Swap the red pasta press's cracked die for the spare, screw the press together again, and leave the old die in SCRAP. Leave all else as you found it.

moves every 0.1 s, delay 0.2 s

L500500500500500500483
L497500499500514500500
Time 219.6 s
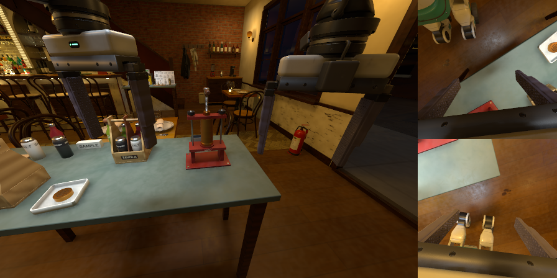C528 R545542309500600500596500471128e588488249 L457536314500600500404500529128e399487269 E517527

L492499497500536500466
L489499496500550500500
L489499497500553500462
L491499497500554500500
L492499497500554501484
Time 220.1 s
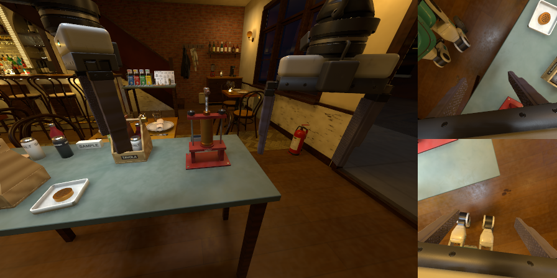C528 R545542309500600500596500471128e588488249 L453535313500600500435500576084e395491271 E517527

L491499496500554501500e494509504
L491499496500553500485e494503496
L491498496500552500500e494500492
L490498496500550500500e495500491
L492499498500536500500e497499491
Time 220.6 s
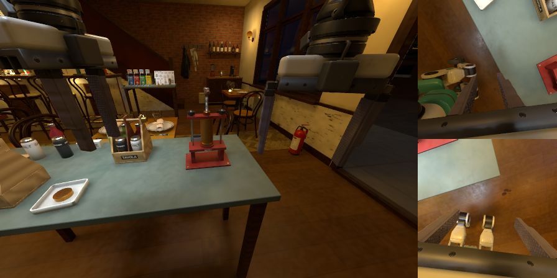C528 R545542309500600500596500471128e588488249 L448535311500600500531500595047e391497273 E517527

L496500499500516500500e499498495
hold
hold
hold
B502500496
B508500485
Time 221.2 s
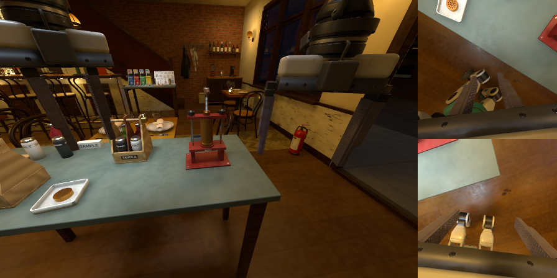C528 R545542309500600500596500471128e588488249 L446534310500600500568500574047e389497270 E517527

B516500470
L502500502 B524499455
R502501501 B530498444
R502500500 B535498436
B537498431
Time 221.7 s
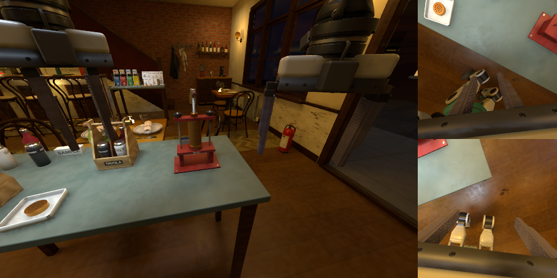C527 R545542309500600500596500471128e588488249 L446534310500600500568500574047e389497270 E517527

B537498430
L501500500 B536498432
B534498437
L500500500 B529498445
B523498457
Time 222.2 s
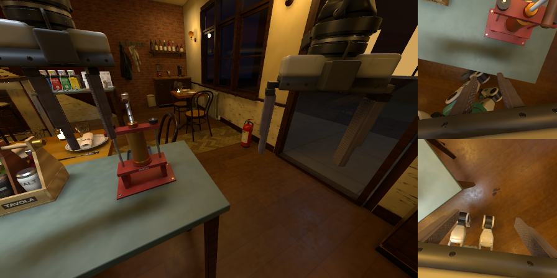C528 R546542309500600500596500471128e588488248 L446534310500600500568500574047e389496270 E517527

B516499470
R499500499 L499500499 B508500485
R498500500 L498500499
hold
L499500499
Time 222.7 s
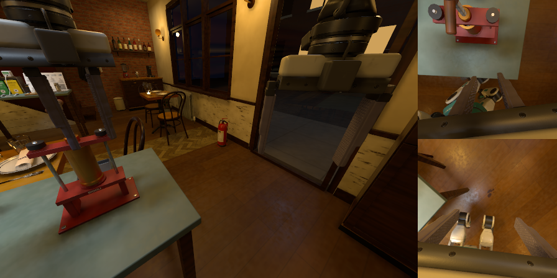C528 R546542309500600500596500471128e588488248 L446534310500600500568500574047e389496270 E517527

hold
hold
hold
L497496512500505500500
L495492525500512500500
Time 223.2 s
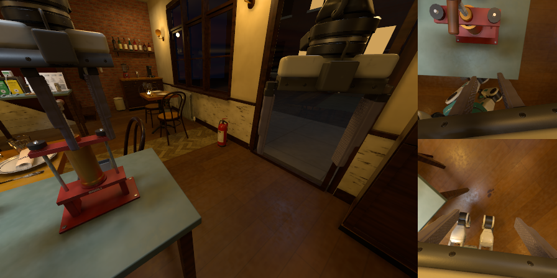C528 R545542309500600500596500471128e588488249 L446534310500600500567500574047e389497270 E517527

L493489536500522500500e515492511
L490487543500531500500e519491515
L484489544500534500500
L477494542501531500500
L470501532501522500500
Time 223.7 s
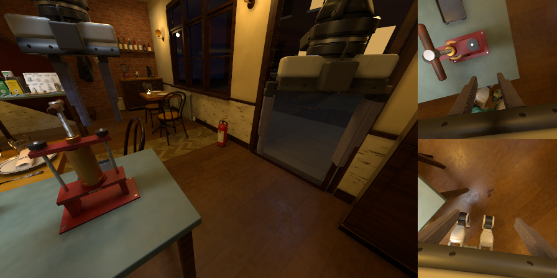C527 R545543309500600500596500471128e588488249 L442529327500600499590500543047e395494276 E517527

L468508521501512500500e495507502
L477513511e492504495
L489514504e493501493
L497509501
hold
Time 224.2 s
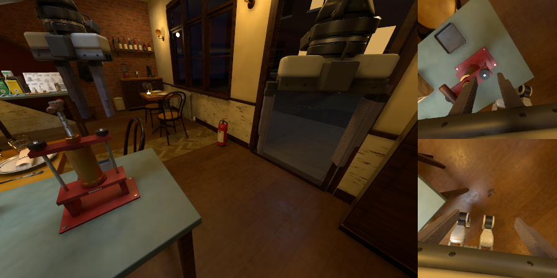C528 R545542309500600500596500471128e588488249 L428532340501600499599499516047e396497280 E517527

L500500500
hold
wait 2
L498510498500509500497
L497519496500519500496
L498521497500522500500
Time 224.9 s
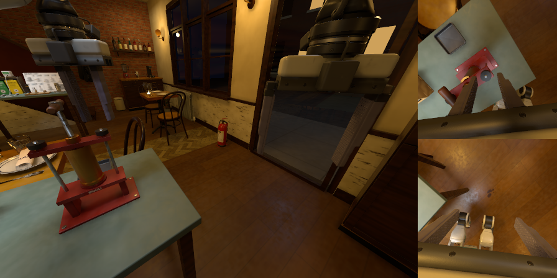C528 R545542309500600500596500471128e588488249 L428534340500600500599500515047e395497279 E517527

L499517499500521500500
L500512500500521500500
L500508500500520500460
L500504500500512500460
L501502500500504500490
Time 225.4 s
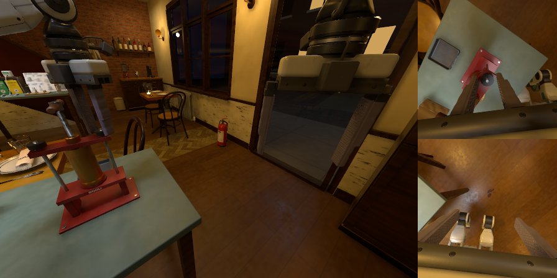C528 R545542309500600500596500471128e588488249 L427543339500600500597500474032e390503279 E517527

L501502500500501500490
L501502500500501500490
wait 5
L501502500500476500500
L501502500499451500500
L501502499499441500500e506485490
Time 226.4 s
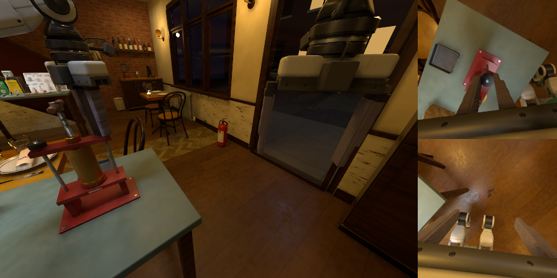C527 R545542309500600500596500471128e588488249 L427543339500600501596500472029e389504279 E517527

L500502500500439500500
L500502499500439500500
L500502499500440500500
L500502499499440500500
L500502499499440500500
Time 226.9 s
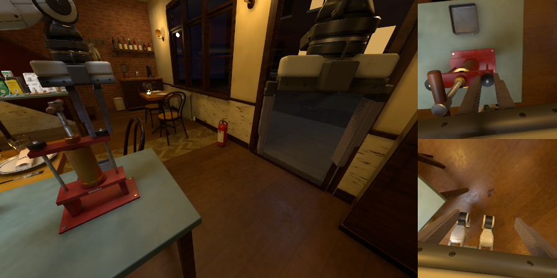C528 R545542309500600500596500471128e588488249 L427543339500600500577500564028e392497276 E517527

L500502499500440500500
L500502499499440500500
L500502499499440500500
L500502499500440500500e503495497
L500502499499440500500e500500499
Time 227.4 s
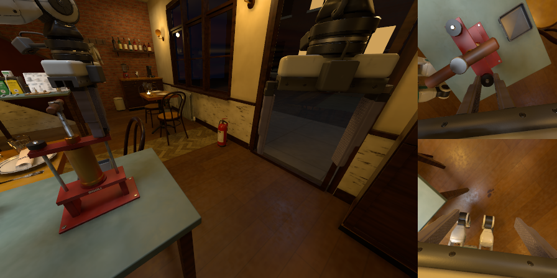C528 R545542309500600500596500471128e588488249 L427543339500600500466500594028e396492272 E517527

L500502498499440500500e499501500
L500502498500440500500e497502500
L500502498499440500500
L500502498499440500500e501499499
L500502498499440500500e497503501
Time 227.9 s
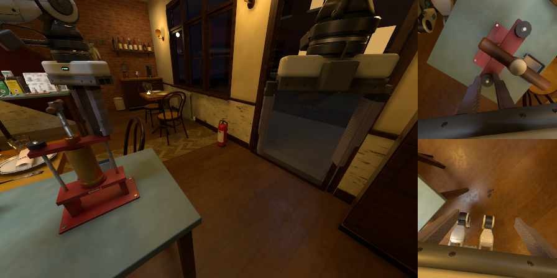C528 R545542309500600500596500471128e588488249 L427543339500600501401500510028e396491271 E517527

L501502498499440499500e499501500
L501502498499440500500e499501500
L501502498499440499500e498503501
L501502498500440499500e498501500
L501502499499440500500e499500500
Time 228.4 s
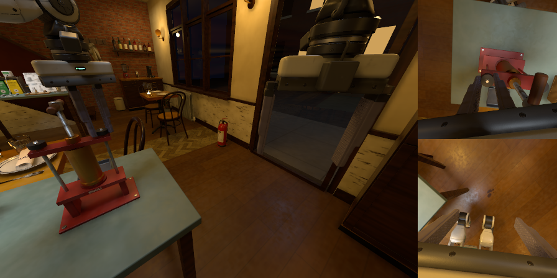C528 R545542309500600500596500471128e588488249 L427543339500600500447500415028e397490271 E517527

L501502499499440499500e499500500
L501502499500440500500e501498498
L501502499500444500510
L501502499500465499500
L501502499500487500500
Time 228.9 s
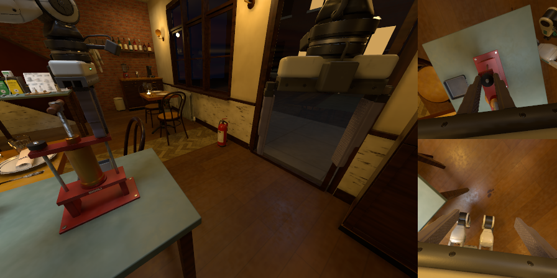C528 R545543309500600500596500471128e588488249 L427543339500600500553501415028e397490271 E517527

hold
L500500500
hold
hold
hold
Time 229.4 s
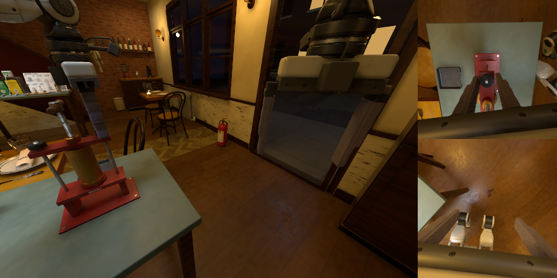C528 R545543309500600500596500471128e588488249 L427544339499600500569501428038e398488270 E517527

L500500500500524499500
L500500500500549499500
L500500501500557500500
L500500500500557501500
L500500500500557500500
L500501500500557500500
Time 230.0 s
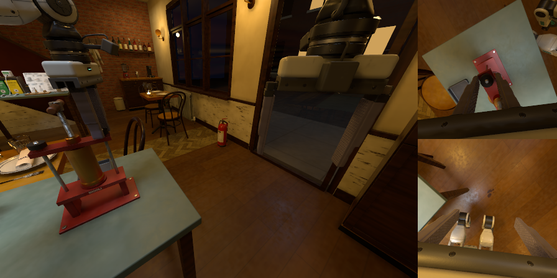C528 R545543309500600500596500471128e588488249 L427544339500600500518500402038e395492272 E517527

L499501500500557500500
L500500500500557500500
L500500500500557500500
L500500500500557500500
L500500500500558500500e500502502
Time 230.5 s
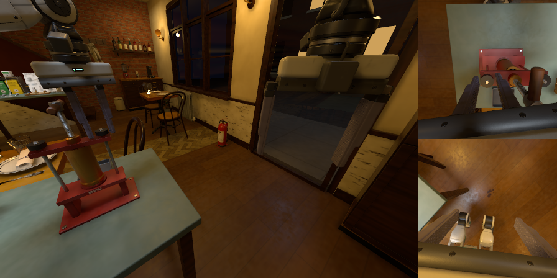C528 R545543309500600500596500471128e588488249 L427544339500600500428500430038e391498276 E517527

L500500500500558500500e502498499
L500499500500557500500
L500500500500557500500e500501501
L500501500500557500500e500498499
L500500500500557500500
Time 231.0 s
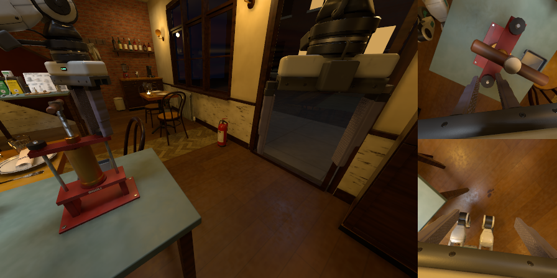C528 R545542309500600500596500471128e588488249 L427543339500600500409500542038e391500277 E517527

L500500500500558500500e500499499
L500500500500558500500
L500499500501557500500e500499498
L499500500500557499500
L500500500500557500500e500499499
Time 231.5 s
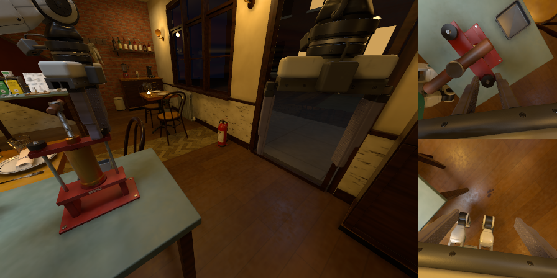C528 R545543309500600500596500471128e588488249 L427544339500600500497500600038e391500277 E517527

L500501500500557500500
L500500500501558500500e500499498
L499500500500557499500
L500499500500557500500
L500500500500553500462
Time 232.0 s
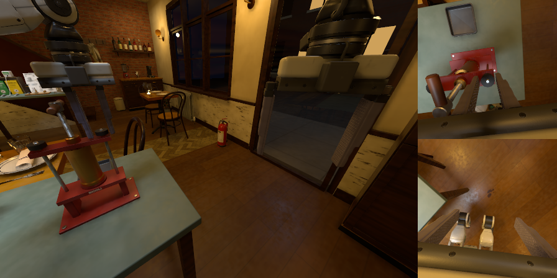C528 R545543309500600500596500471128e588489249 L427544339500600500581500558038e390500277 E517527

L500501500500533500500
L500500500500512500500
L500500500500502500500
hold
hold
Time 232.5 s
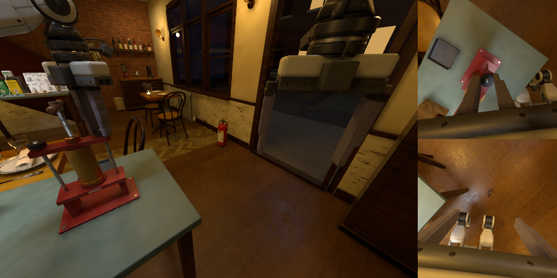C528 R545542309500600500596500471128e588488249 L427543339500600500597500478029e390503279 E517527

L500500500500475500500
L500500500500451500500
L499500500500443500500
L499500500500442500500
L499500500500442500500
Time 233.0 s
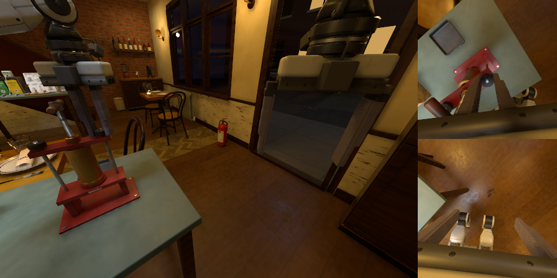C528 R545542309500600500596500471128e588488249 L427543339500600500597500525029e390501278 E517527

L499500500500443500500e507487492
L499500500500442500500
L499500500500442501500
L498500499499443501500
L498500499499442500500
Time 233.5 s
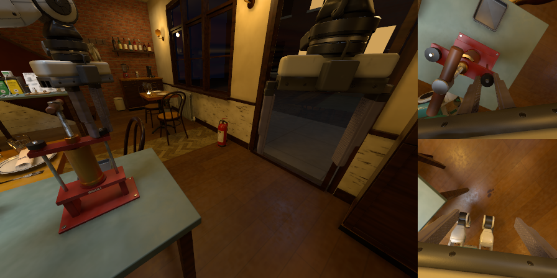C528 R545542309500600500596500471128e588488249 L427543339500600500532500595029e393495274 E517527

L498500499499442500500e505492495
L498500499499442501500e503496498
L499500498499442501500e501499500
L499500498499443500500e501500500
L499500498499443500500e501499500
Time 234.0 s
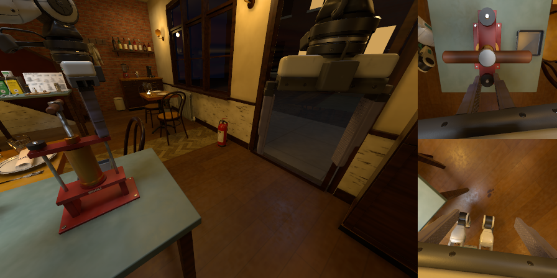C528 R545542309500600500596500471128e588488249 L427543339500600501423500563028e396491271 E517527

L499500498499442500500e500500501
L499500498499442500500e499502502
L500500498499443499500
L500500498499443499500e500499500
L500500498499442500500e498502502
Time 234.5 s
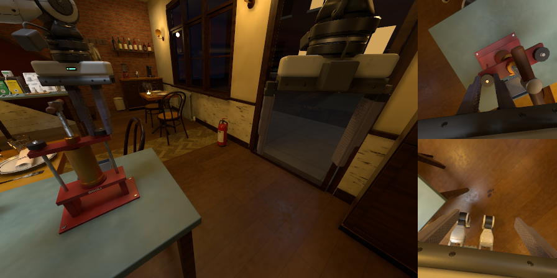C528 R545542309500600500596500471128e588488249 L427543339500600501408500460028e396491271 E517527

L500500498499442500500e499501500
L500500498499443499500e499501500
L500500499500443500500e498502501
L501500499500442500500
L501500499499442500500e507493496
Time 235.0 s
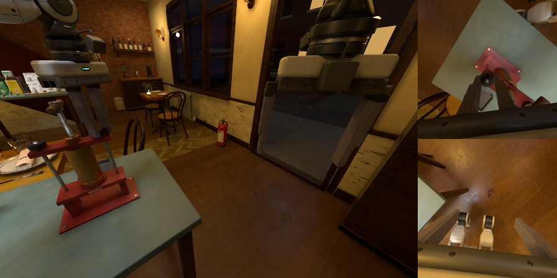C528 R545543309500600500596500471128e588488249 L426543339500600500494500400028e396490271 E517527

L501500499500447500510
L500500500500467500500e502497498
L500500500
L500500500500498500500
hold
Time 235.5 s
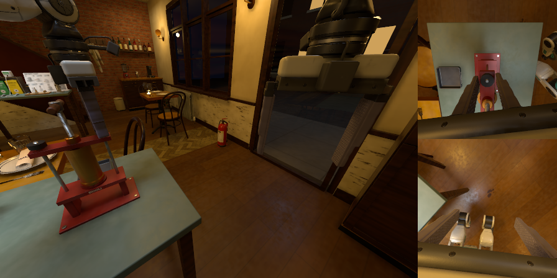C528 R545543309500600500596500471128e588489249 L427543339500600500571500429038e398488270 E517527

hold
hold
L500500500500525500500
L500500500500549500500
L500501500500557500500
L500500500500558500500
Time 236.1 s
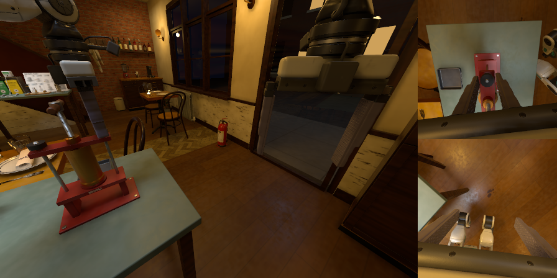C528 R545543309500600500596500471128e588488249 L427543339500600500560500420038e397489270 E517527

L500500500500558500500
L500500500500557500500
L500501500499557500500
L500500500499558500500
L499500500500558500500
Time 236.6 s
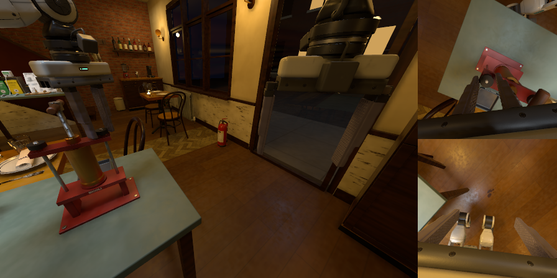C528 R545543309500600500596500471128e588488249 L427543339500600501456501410038e392496274 E517527

L500500500500557500500
L500500500500557500500e499503501
L500500500500558500500e501498498
L500500500500558500500
L500500500500557500500e500500500
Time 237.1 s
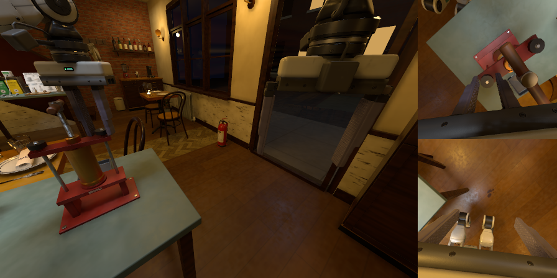C528 R545543309500600500596500471128e588488249 L427543339500600500400500498038e391500277 E517527

L500500500500557500500e501498499
L501499500500558500500
L500500500500558499500e500500500
L499501500500557499500
L500499500501557500500e500499499
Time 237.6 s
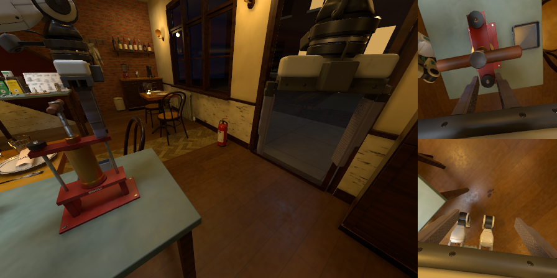C527 R545542309500600500596500471128e588488249 L427543339500600500454500589038e391500278 E517527

L500500500500558500500e501498499
L500500500500558500500e501498499
L500501500500558500500
L500500500501558500500e500500500
L500500500500557500500
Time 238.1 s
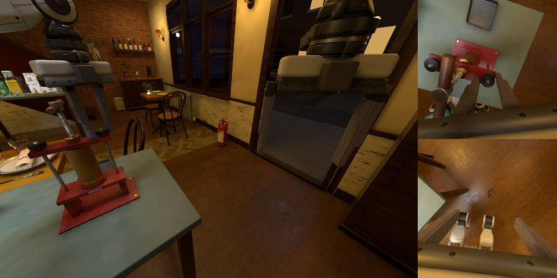C528 R545542309500600500596500471128e588488249 L426543339500600500558500582038e391500277 E517527

L500499500500557500500
L500501500500554499462
L500501500500533499500
L500500500500511500500
hold
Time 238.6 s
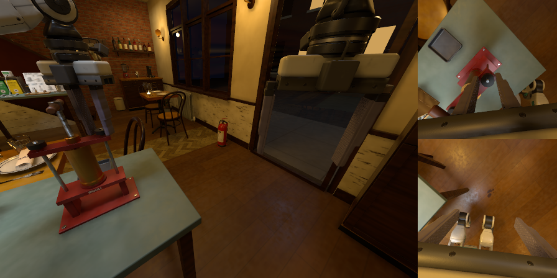C528 R545542309500600500596500471128e588488249 L427543339500600500599500487038e390502278 E517527

hold
hold
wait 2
L500500500500476500500
L500500500500451500500
L499499500500443501500
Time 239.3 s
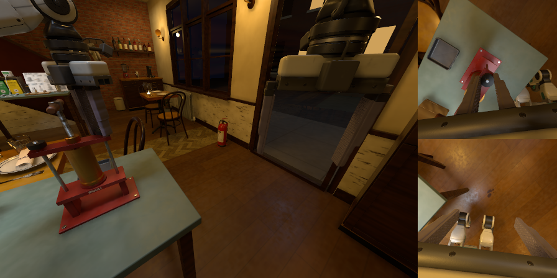C528 R545542309500600500596500471128e588488249 L427543339500600500598500478029e390503279 E517527

L499499500500443501500
L499499500500442501500
L499499500499442501500
L499499500499442500500e508486492
L498500500499442501500
